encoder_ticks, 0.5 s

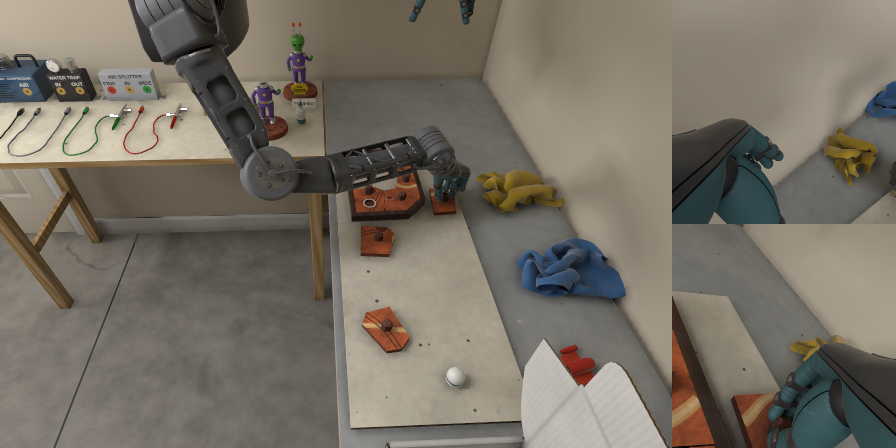R joints 27 28 -36 81 48 -54 -18, 590 -168 38, 0 0 -100, 76 65 0, 8, tips 15 33 124, 24 54 125, 6 59 125, -10 40 62. L joints 89 23 -74 105 57 -97 75, 532 3 412, 0 0 -100, -100 0 0, 96, tips 15 12 123, 21 -106 124, 4 -106 125, -13 -107 122. Torso joints 595. Base. Camera 362 -1014 762, -4 71 -71, 100 6 0
2358,2369,1636,2972,2597,1430,1846,8,15,33,124,24,54,125,6,59,125,-10,40,62,3065,2312,1204,3239,2692,940,2896,96,15,12,123,21,-106,124,4,-106,125,-13,-107,122,595,0,0,2048

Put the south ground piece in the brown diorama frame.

2372,2388,1647,3027,2599,1379,1878,0,16,44,121,23,49,124,6,53,123,-10,41,58,3065,2312,1204,3239,2692,940,2896,96,15,12,123,21,-106,124,4,-106,125,-13,-107,122,595,0,0,2048
